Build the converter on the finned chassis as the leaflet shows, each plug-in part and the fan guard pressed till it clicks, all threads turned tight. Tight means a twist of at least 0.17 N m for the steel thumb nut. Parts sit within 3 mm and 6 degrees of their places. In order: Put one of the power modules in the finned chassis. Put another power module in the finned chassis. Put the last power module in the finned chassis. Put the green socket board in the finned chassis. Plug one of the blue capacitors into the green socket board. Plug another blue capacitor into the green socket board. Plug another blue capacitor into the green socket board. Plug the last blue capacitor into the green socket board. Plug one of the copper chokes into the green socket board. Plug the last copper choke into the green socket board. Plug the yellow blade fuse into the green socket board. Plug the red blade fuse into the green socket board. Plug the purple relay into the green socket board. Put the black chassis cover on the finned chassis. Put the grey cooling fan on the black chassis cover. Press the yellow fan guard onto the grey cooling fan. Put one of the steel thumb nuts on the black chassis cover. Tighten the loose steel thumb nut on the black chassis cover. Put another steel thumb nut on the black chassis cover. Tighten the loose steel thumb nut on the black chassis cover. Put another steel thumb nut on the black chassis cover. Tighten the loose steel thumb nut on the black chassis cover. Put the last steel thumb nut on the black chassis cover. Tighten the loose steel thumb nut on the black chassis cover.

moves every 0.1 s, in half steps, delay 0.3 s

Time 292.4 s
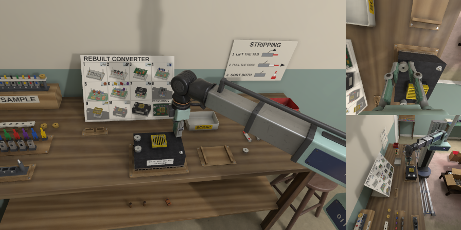C539 R520660419500600499519499402024e540604405

R501500499500666500500
R500500497500666500500
R500500497500666500500
R499500499499666499500
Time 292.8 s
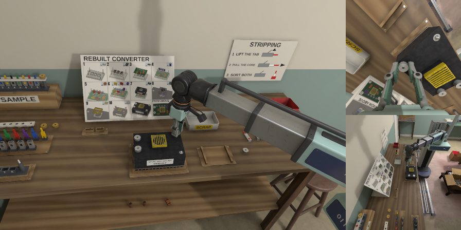C539 R520660419499600499445499416024e540604404

R499500499499664499500
R499500499499664499500
R499500499499664499500
R499500499500666500500
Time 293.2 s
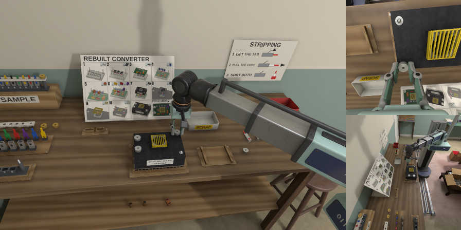C539 R520660419499600500400499490024e541604404

R499500499500666500500
R499500499500666500500
R499500499500666500500
R499500499499656501500
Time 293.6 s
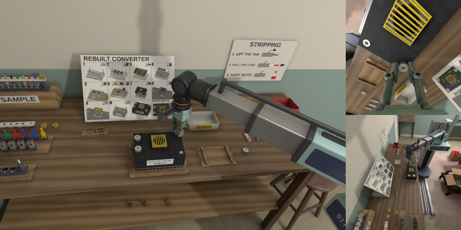C539 R520660419500600501429499571024e540604404

R500500500499616501500
hold
hold
hold
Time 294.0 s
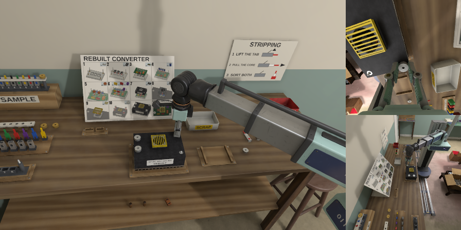C539 R520660419500600501519499598024e540604404

hold
hold
R500500500500502500510
R500500500500502500505
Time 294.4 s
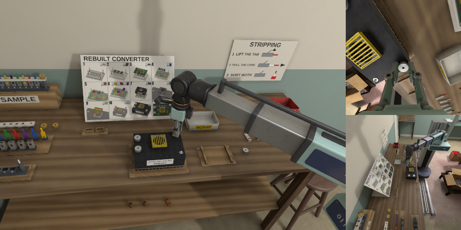C539 R520660419501600501538499593024e540604404

hold
hold
hold
hold
R500500500500492500500
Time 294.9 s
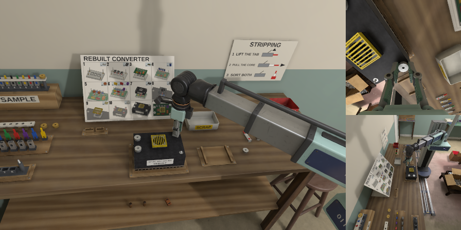C539 R520660419501600501539499592024e540604404

R500500500500450500500
R500500500500404500500
R500500500500366500500
R500500500500348500500
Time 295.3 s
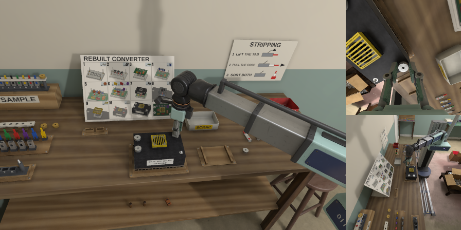C539 R520660419500600501538499592029e540604404

R500500500499340499500
R500500500499338499500
R500500500500338500500
R500500500500338500500
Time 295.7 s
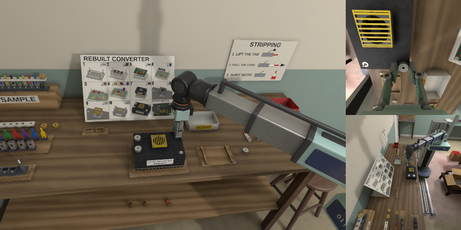C539 R520660419500600501470499595029e540604404

R500500500500338500500
R500500500500338500500
R500500500500338500500
R500500500500338500500
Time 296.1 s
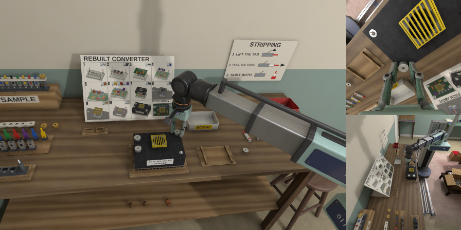C539 R520660419499600501413499549029e540604404

R500500500500336500500
R500500500500336500500
R500500500500336500500
R500500500500338500500
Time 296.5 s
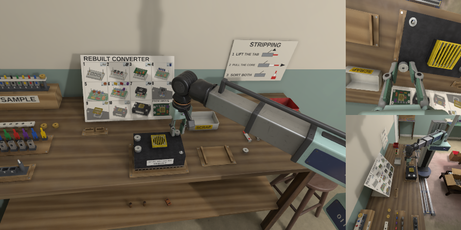C539 R520660419499600500411499454029e541604404

R500502500500338500500
R500502500500338500500
R500502500500338500500
R500500500500338500500
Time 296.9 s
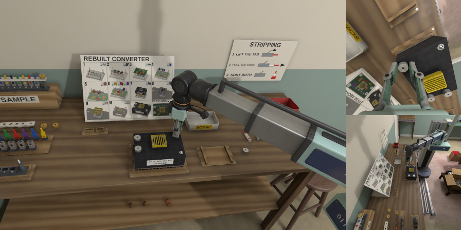C539 R520660419499600499478499402029e540604404

R500500500500338500500
R500500500500338500500
R500500500501336501500
R500500500501344501500
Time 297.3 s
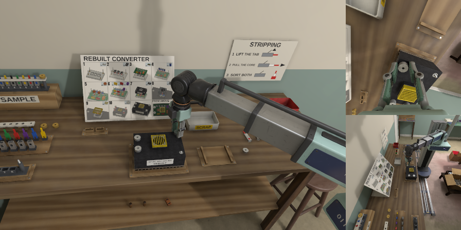C539 R520660419500600499552499414029e540604405

R500500500500386500500
R500500500500434500471
R500500500500472500500
hold
